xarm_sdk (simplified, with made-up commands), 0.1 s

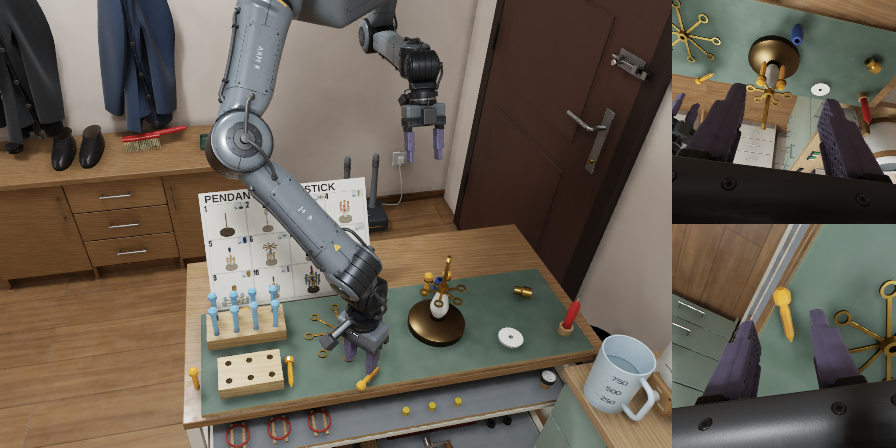R 322 -437 113, 1 1 -100, -99 17 -1, 42. L 255 6 354, 27 -30 -91, 75 66 0, 60. Base. Camera 592 -1057 1016, -37 69 -63, 87 49 2
right.set_servo_cartesian([321.5, -437.4, 113.4, -179.3, 0.8, -99.6])
right.set_gripper_position(379)
left.set_servo_cartesian([254.5, 6.4, 353.9, -180.0, 23.9, 131.3])
left.set_gripper_position(545)
base.move(0.0, 0.0, 0.0)

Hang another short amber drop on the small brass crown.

right.set_servo_cartesian([322.1, -446.2, 112.4, -179.9, 0.4, -100.8])
left.set_servo_cartesian([254.2, 6.3, 353.8, -179.9, 23.9, 131.3])
base.move(-0.1, -0.2, 0.0)
